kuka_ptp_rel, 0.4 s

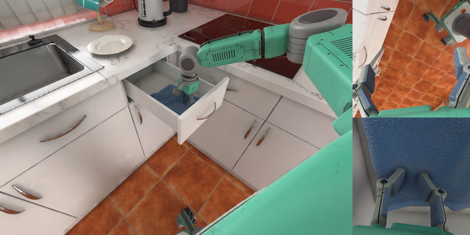R joints 91 46 68 90 -90 -67 -57, 547 -332 756, 1 1 -100, 98 20 1, 23. L joints 141 58 69 116 -57 -99 27, 375 319 1124, 0 0 -100, -50 -86 0, 116. Torso joints 257. Base. Camera 111 -37 1257, 57 -32 -76, -48 -88 0

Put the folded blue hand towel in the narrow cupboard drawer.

R: PTP_REL {A1 1.74, A2 2.21, A3 1.87, A4 3.42, A5 -0.65, A6 -2.50, A7 1.23}
R: GRIP(31.6)
L: PTP_REL {A1 -0.07, A2 0.16, A3 -0.06, A4 0.31, A5 -0.14, A6 0.17, A7 0.10}
SET_torso({t1 1.9})
